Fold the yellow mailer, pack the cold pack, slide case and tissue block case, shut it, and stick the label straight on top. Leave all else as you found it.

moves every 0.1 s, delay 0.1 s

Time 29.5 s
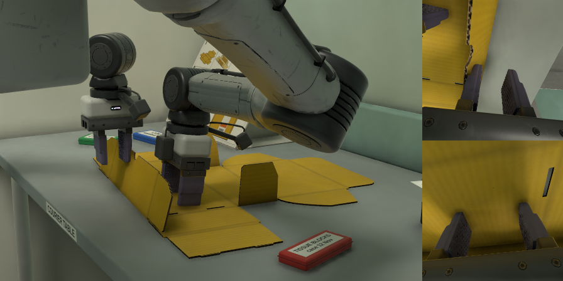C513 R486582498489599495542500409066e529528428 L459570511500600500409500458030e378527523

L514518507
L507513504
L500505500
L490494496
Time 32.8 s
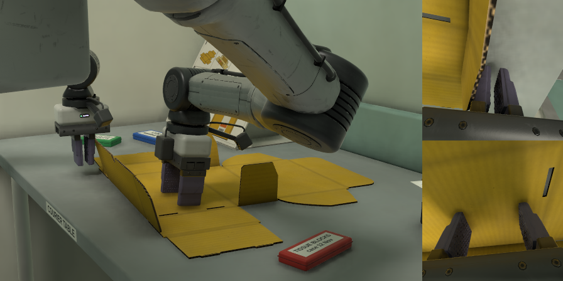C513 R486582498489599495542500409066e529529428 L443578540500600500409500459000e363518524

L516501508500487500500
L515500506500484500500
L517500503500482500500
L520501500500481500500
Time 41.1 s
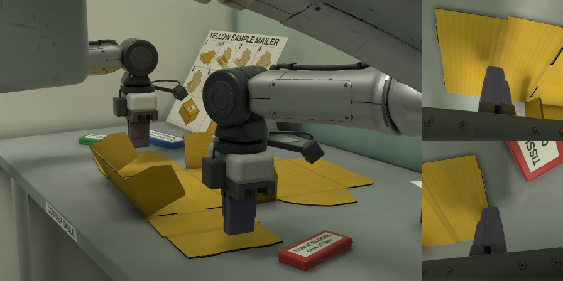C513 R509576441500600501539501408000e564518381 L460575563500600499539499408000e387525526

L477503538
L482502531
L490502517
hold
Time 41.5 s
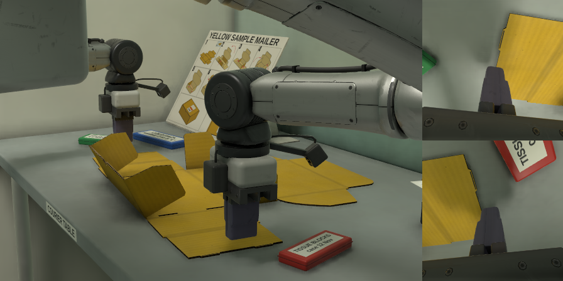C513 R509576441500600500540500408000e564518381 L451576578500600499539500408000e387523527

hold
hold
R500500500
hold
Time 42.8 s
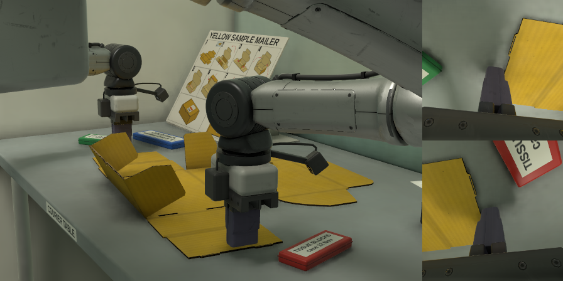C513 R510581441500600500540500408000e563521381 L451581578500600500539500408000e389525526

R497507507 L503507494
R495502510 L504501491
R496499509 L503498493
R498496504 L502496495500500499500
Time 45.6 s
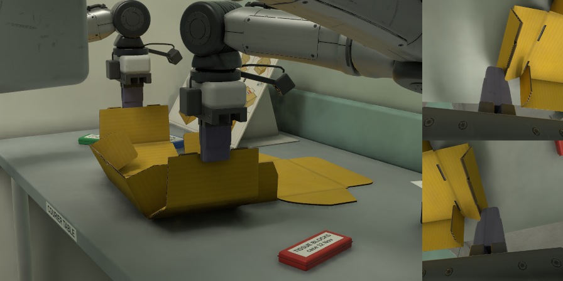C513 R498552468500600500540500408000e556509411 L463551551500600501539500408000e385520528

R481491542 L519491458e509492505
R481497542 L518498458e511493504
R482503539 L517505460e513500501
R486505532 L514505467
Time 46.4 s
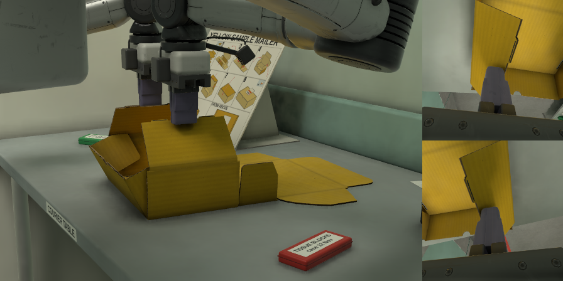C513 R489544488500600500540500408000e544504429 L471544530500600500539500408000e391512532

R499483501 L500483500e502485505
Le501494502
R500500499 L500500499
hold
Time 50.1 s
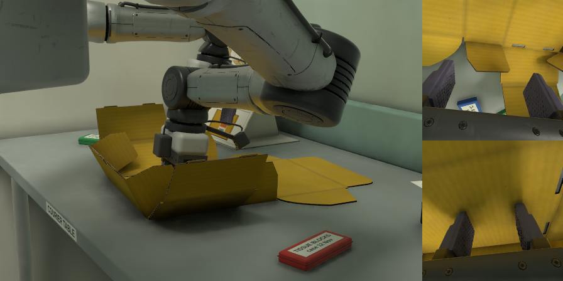C513 R485582501488599495540500408057e528522433 L495559550481598491410479461094e427507528

L500500500
hold
L499503500
L497516499
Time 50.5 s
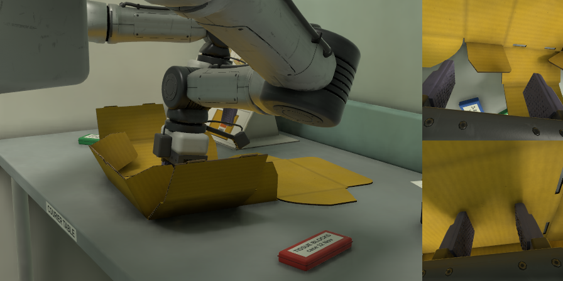C513 R485582501488599495540500408057e528522433 L495560550481598492410479461094e427507528

L495529499
L492528497
L490519495
L487503495e484501505
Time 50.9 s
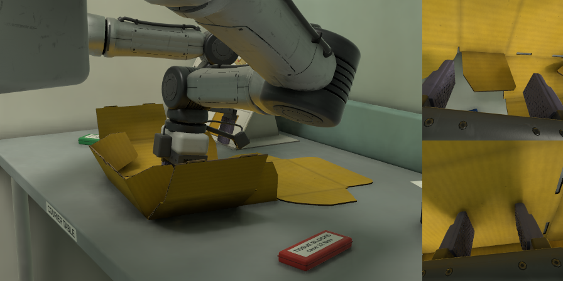C513 R485582501488599495540500408057e528522433 L493570549481598492411479461094e425512527

L486490494e481495508
L483482493e477494509
L479483490e474494509
L474486488
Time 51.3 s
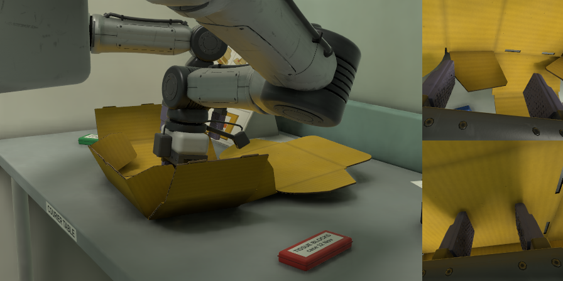C513 R485582502488599495540500408058e528522433 L486563546482598493410481461094e416510530

R501509498499500500500 L472488487
L470493485
L470498484
L471503484
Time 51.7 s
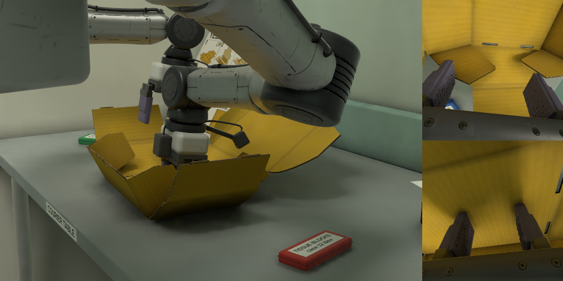C513 R485582502488599495540500409058e528522433 L476559541483598493410481461094e403509533

L474507485499500501500
R500509498 L477511486499500500500
L481513488499500499500
L488513491500500497500
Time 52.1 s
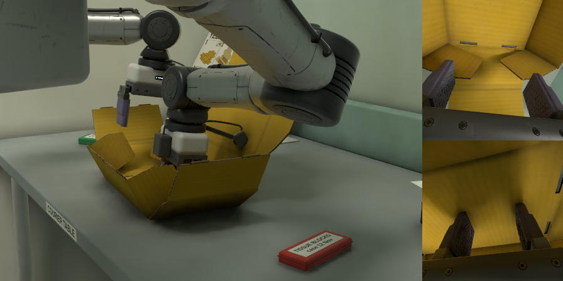C513 R485582502488599495540500409058e528522433 L468560537487599494409485460093e393510533

L495512495502500495500
L502510498503500493500
L506507500503501492500
L505506499501501495500
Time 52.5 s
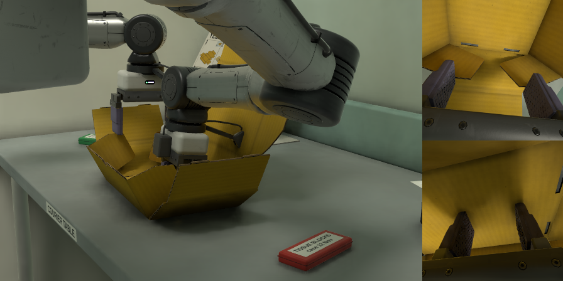C513 R485582502488599495540500409058e528522433 L469562537500600500409500460094e387511532

hold
hold
hold
L496507497499499501460
L494510496499498501460
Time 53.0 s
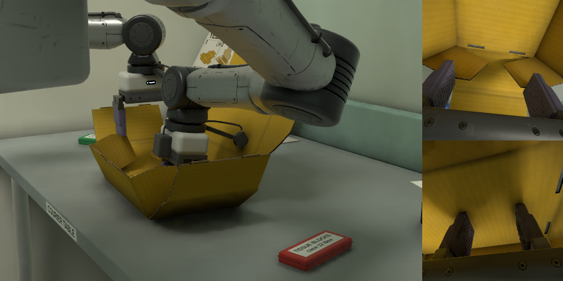C513 R485582502488599495540500409058e528522433 L469562537501600501409501460093e387511532

L494512495499498501460
L495513495
L496515495499499501460
L496514496499499501460
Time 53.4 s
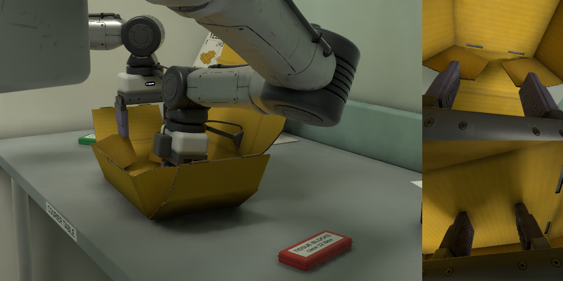C513 R485582502488599495540500409058e528522433 L469563537501600501409501458066e387511532

L497513496499499501461
hold
hold
hold
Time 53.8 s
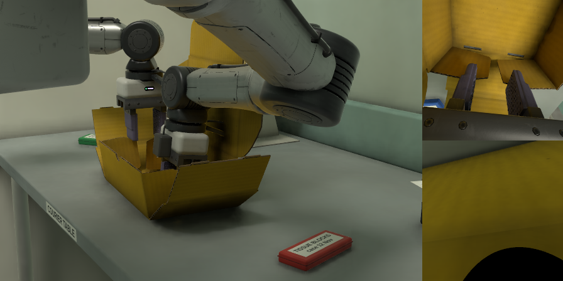C513 R485582502488599495540500409058e528522433 L469565536501600501409501458032e387512532

L497505498
hold
R501507498
R501494495500500500500
R502478491501500500500 L497505498499500501500
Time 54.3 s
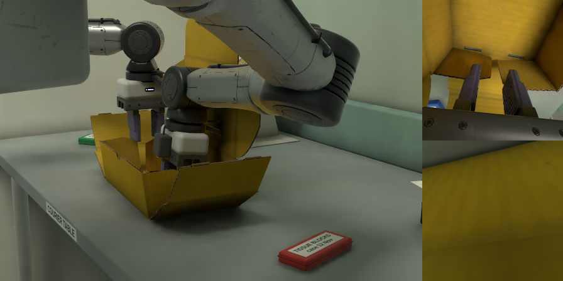C513 R485581501488599495540500409058e529522432 L469565536501600501409501458032e387512532

R502460488502500500500
R504453486503500499500e524479493
R506454480503500499500e527478489
R510458473503500499500
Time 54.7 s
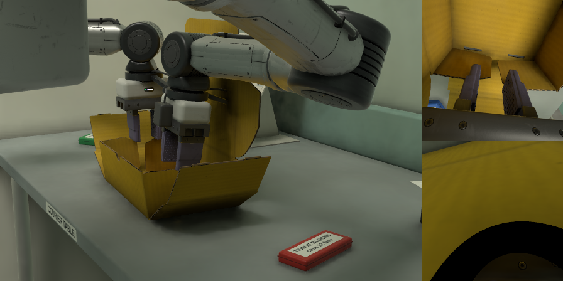C513 R488560494490599500540504409058e539515429 L468565536501600501409501458032e387512532

R515467464503500499500
R520476458503499499500
R522482455503499499500
R522484454503500499500
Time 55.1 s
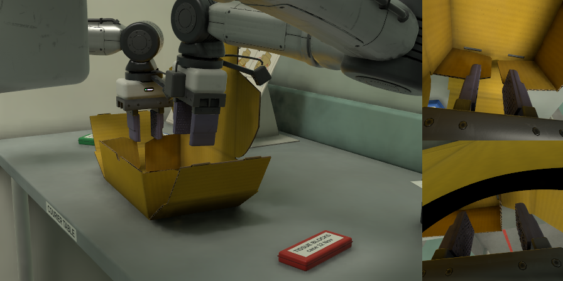C513 R495551479491600505541508409058e553511415 L468565536501600501409501458032e387512532

R522489453503500499500e529492458
R523494452503500499500
R523499452502499499500
R522504452502499499500
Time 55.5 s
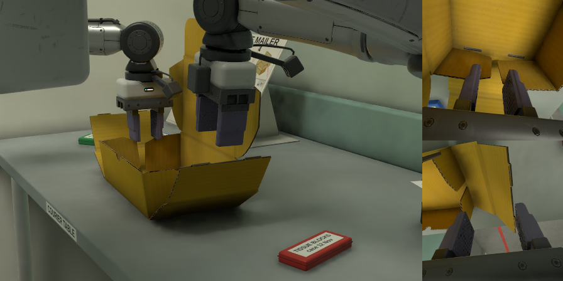C513 R506548457493599510542512410058e564508396 L468565536501600501409501458032e386512532

R521513455502500499500
R519524459502500500500
R514536469502500500500
R509544478e498514468
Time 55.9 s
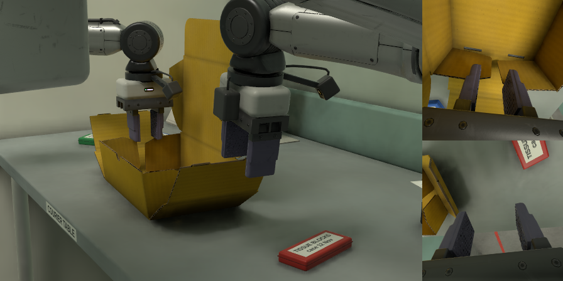C513 R512557442494599514542515411058e568512374 L468565536501600501409501458032e386512532

R504542489
R501534496501500500500
R500520499
hold
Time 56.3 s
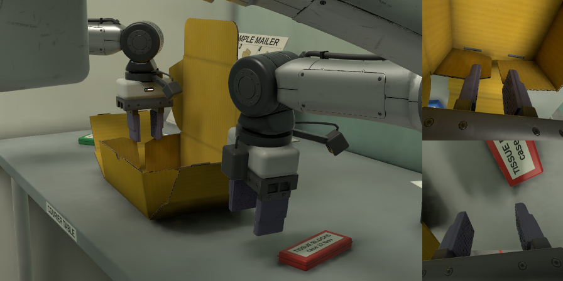C513 R513571440494599515542516411058e566517368 L468565536501600501409501458032e387512532

hold
R499500499
hold
hold
hold
R499500499
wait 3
R493495511
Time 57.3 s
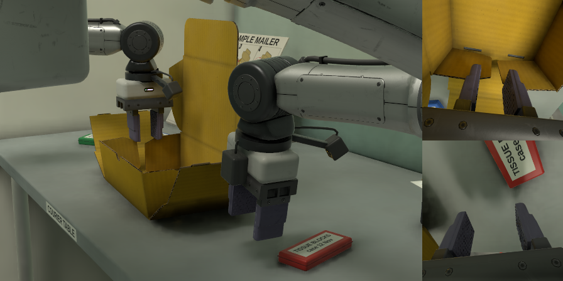C513 R513571439494599515542516411058e566517368 L468565536501600501409501458032e387512532

R488488522
R487480526
R488474523500500501500
R488473523501500501500e499490530
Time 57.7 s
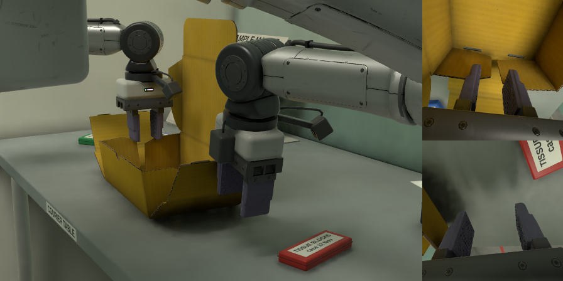C513 R508562450493599515542516411058e565517380 L468565536501600501409501458032e387512532

R487476526503500501500
R485480529504500502500
R484484530505500503500
R484489532505500503500
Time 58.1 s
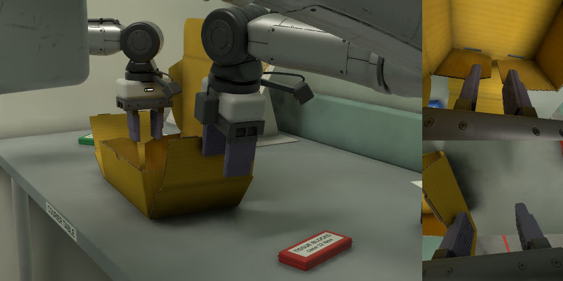C513 R503554462491598520542522412058e563514393 L468565536501600501409501458032e387512532

R483493533504500502500
R483497533
R483501533e484499532
R485506529
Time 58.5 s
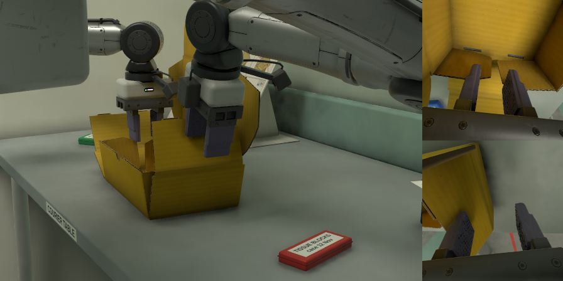C513 R496553476489597523541526413058e556515406 L468565536501600501409501458032e387512532

R487511525
R490518519500500500500
R492522514498500499500
R496523507494500497500
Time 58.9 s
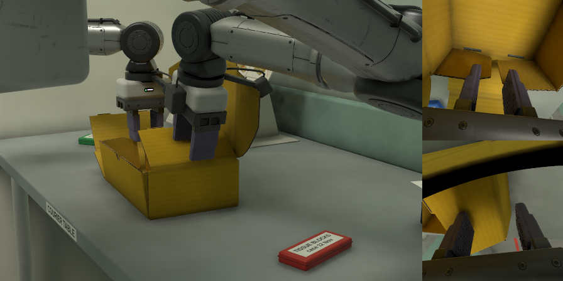C513 R492559485490597522541525412058e550518414 L468565536501600501409501458032e387512532

R498522501490500495500
R500518497488500494500
R501514495489500495500
R501508496493500497500
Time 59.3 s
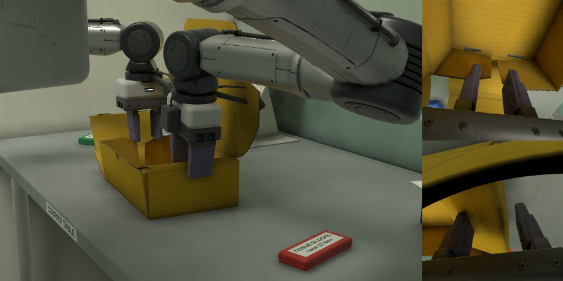C513 R492566485497600507542508410058e546519419 L468565536501600501409501458032e387512532

hold
hold
hold
R498505502497499498460
R497510504494499497460
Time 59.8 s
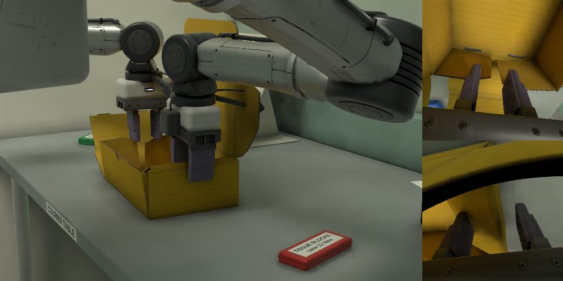C513 R492567485498600505543505410058e544518421 L468565536501600501409501458032e387512532

R499515501493500497460
R502518494492500496460
R504517490490500495500e493500508
R504514490488500494500
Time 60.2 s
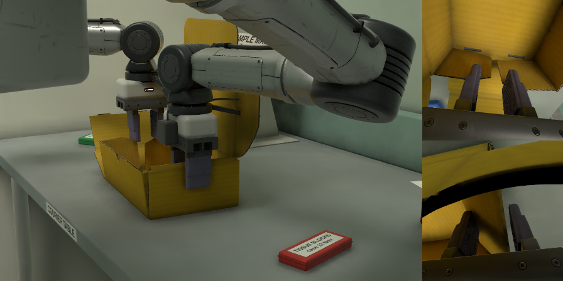C513 R492573485503600494543493410034e540519424 L468565536501600501409501458032e387512532

R505513489486500493500
R504513489487500494500
R497498502504500502500 L500500499500500500500
R497497503509500504500
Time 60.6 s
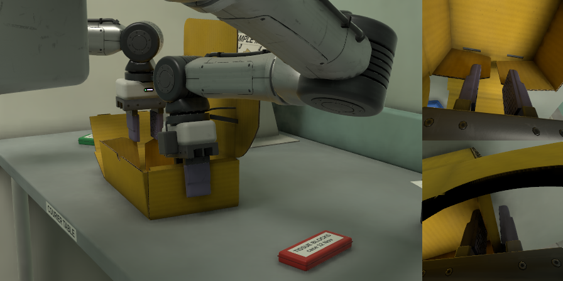C513 R493575483510597480542477412020e539519426 L468565536500600500409501458032e386512532

hold
hold
hold
R500501500498500500500 L500498500
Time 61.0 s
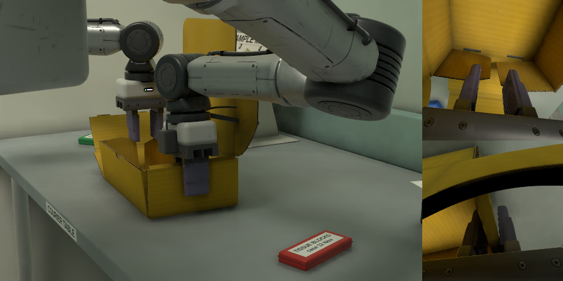C513 R492575483506599487543486411017e540519425 L468565536501600501409501458032e386512532

R501503500497500499500 L501496499
R501505499495500498500
R501506497493500497500
R502507496492500496500
